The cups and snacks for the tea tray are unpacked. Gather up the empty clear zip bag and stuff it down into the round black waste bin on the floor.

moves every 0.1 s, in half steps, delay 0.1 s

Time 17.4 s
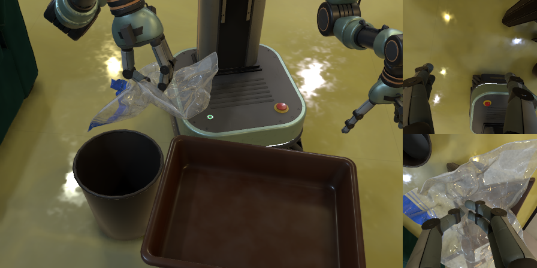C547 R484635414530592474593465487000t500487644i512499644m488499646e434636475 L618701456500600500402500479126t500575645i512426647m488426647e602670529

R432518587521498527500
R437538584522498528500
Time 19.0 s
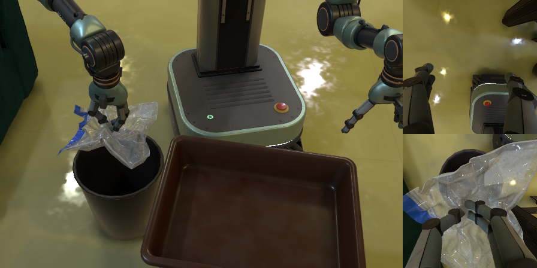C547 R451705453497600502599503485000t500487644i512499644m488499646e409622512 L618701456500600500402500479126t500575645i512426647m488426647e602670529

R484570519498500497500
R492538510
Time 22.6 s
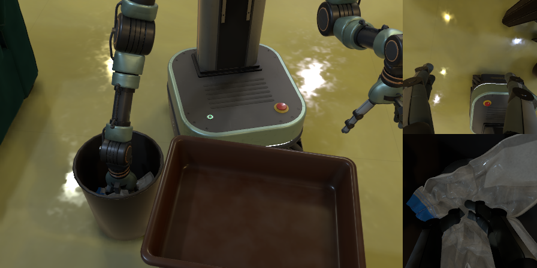C547 R451790455501600501599499485000t500487644i512499644m488499646e464666497 L618701456500600500402500479126t500575645i512426647m488426647e602670529

hold
hold
R498498501
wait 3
Rt500519490i500490494m500486491
Rt500503497i500508500m500506498
Rt500484501i500528503m500526501
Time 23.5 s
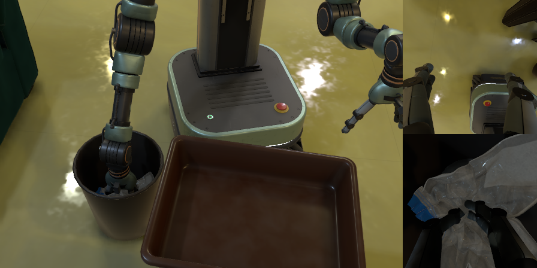C547 R451790455501600501599499485000t500487644i512499644m488499646e463666497 L618701456500600500402500479126t500575645i512426647m488426647e602670529

Rt500476502i500534503m500531502
R500498500t500476502i500529502m500531501
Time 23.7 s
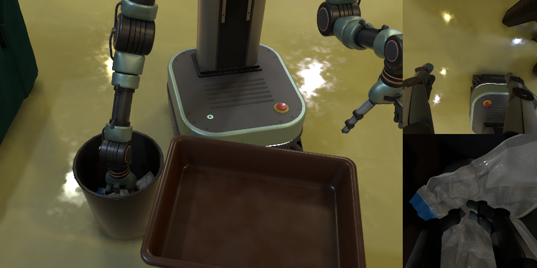C547 R451790455501600501599499485003t500486643i512506645m488505645e463666497 L618701456500600500402500479126t500575645i512426647m488426647e602670529

Rt500487501m500527499
Rt500496500m500521497
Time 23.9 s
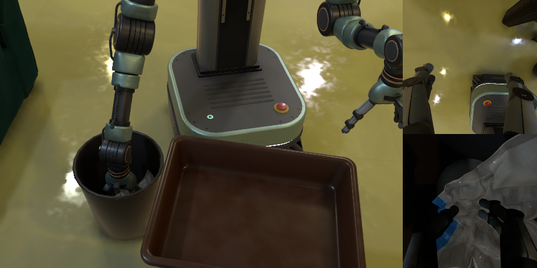C547 R451790455501600501599499485043t500468645i512528647m488527647e463666497 L618701456500600500402500479126t500575645i512426647m488426647e602670529

Rm500515498
R499490498m500508498
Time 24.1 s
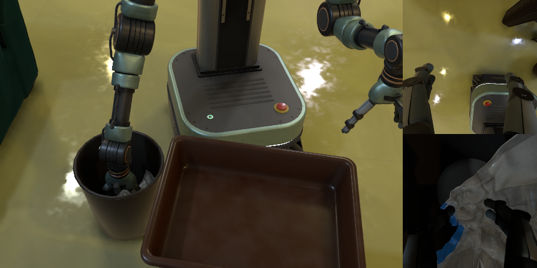C547 R451790455501600501599499485057t500463646i512534647m488540646e463665497 L618701456500600500402500479126t500575645i512426647m488426647e602670529

R496472498498500501500m500502500
R494454499m500498500
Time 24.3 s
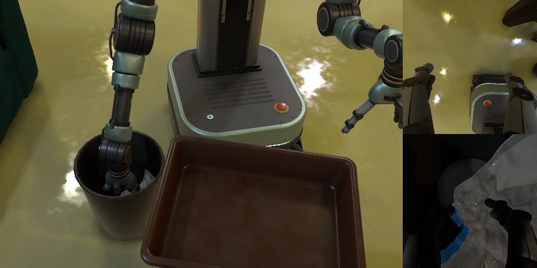C547 R451789455501600501599499485060t500464646i512535647m488546645e463666498 L618701456500600500402500479126t500575645i512426647m488426647e602670529

R498438501497500502500m500494501
R502426499m500491502
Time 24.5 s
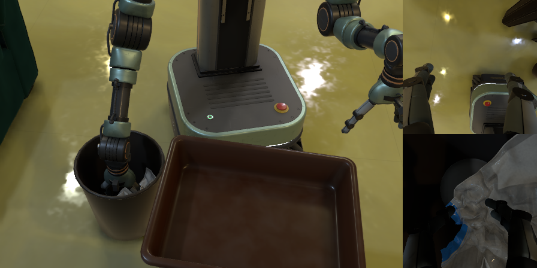C547 R450785455500600501599500485060t500464645i512535647m488546645e460667506 L618701456500600500402500479126t500575645i512426647m488426647e602670529

R501412502m500491502
R501400502
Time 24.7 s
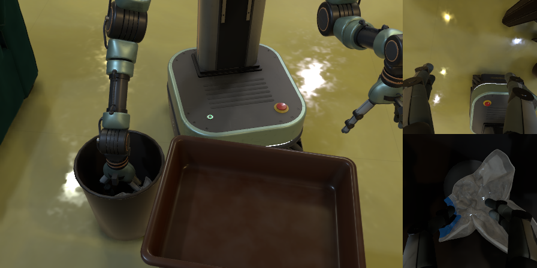C547 R450778455499600500599500485058t500464645i512535647m488542646e456666514 L618701456500600500402500479126t500575645i512426647m488426647e602670529

R502392503
R504390502
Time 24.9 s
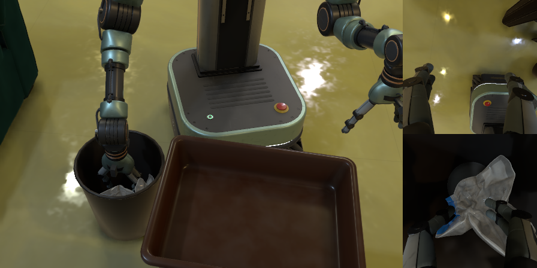C547 R450768455499600500599501485056t500464645i512535647m488537647e450664521 L618701456500600500402500479126t500575645i512426647m488426647e602670529

R501386502
R500388500
